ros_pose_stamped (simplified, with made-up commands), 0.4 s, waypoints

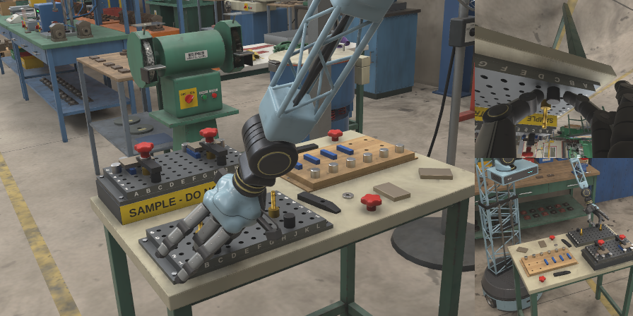R 611 490 48, 54 -5 -84, 11 99 1, 34, tips 0 -30 176, 30 110 168, 0 27 178, -30 113 166. Camera -29 1169 570, 60 -72 -35, -78 -63 -6
pose: {position: {x: 0.6112, y: 0.4899, z: 0.0480}, orientation: {x: 0.053, y: 0.957, z: -0.013, w: 0.284}}
gripper: {position: 0.0342}
thumb: {thumb_x: 0.0000, thumb_y: -0.0303, thumb_z: 0.1760}
index: {index_x: 0.0303, index_y: 0.1104, index_z: 0.1679}
middle: {middle_x: 0.0000, middle_y: 0.0272, middle_z: 0.1781}
ring: {ring_x: -0.0303, ring_y: 0.1126, ring_z: 0.1663}

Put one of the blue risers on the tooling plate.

pose: {position: {x: 0.6119, y: 0.4886, z: 0.0705}, orientation: {x: 0.053, y: 0.958, z: -0.013, w: 0.281}}
gripper: {position: 0.0341}
thumb: {thumb_x: 0.0000, thumb_y: -0.0293, thumb_z: 0.1760}
index: {index_x: 0.0303, index_y: 0.1242, index_z: 0.1578}
middle: {middle_x: 0.0000, middle_y: 0.0265, middle_z: 0.1780}
ring: {ring_x: -0.0303, ring_y: 0.1243, ring_z: 0.1573}
